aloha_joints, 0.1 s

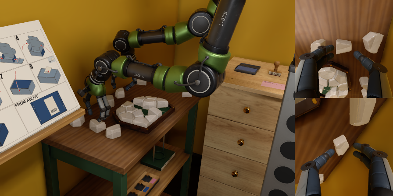R joints -16 33 45 -18 -95 -17, 656 -102 56, 36 4 -93, 73 61 31, 46, tips 0 -32 146, 12 31 147, -12 31 147. L joints 0 5 87 9 -53 165, 564 209 66, 0 0 -100, 98 -20 0, 49, tips 0 34 146, 12 -32 147, -12 -32 147. Torso joints 743. Base. Camera -119 1072 641, 43 -80 -42, -87 -49 4
[0.001, 0.085, 1.524, 0.159, -0.930, 2.885, 0.39, 0.000, 0.034, 0.146, 0.012, -0.032, 0.147, -0.012, -0.032, 0.147, -0.276, 0.582, 0.786, -0.307, -1.663, -0.305, 0.37, 0.000, -0.032, 0.146, 0.012, 0.031, 0.147, -0.012, 0.031, 0.147, 0.743, 0.000, 0.000, 0.000]

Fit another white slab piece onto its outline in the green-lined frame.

[0.001, 0.085, 1.525, 0.159, -0.930, 2.885, 0.38, 0.000, 0.034, 0.146, 0.012, -0.032, 0.147, -0.012, -0.032, 0.147, -0.278, 0.620, 0.643, -0.307, -1.558, -0.264, 0.37, 0.000, -0.032, 0.146, 0.012, 0.031, 0.147, -0.012, 0.031, 0.147, 0.744, 0.000, 0.000, 0.000]
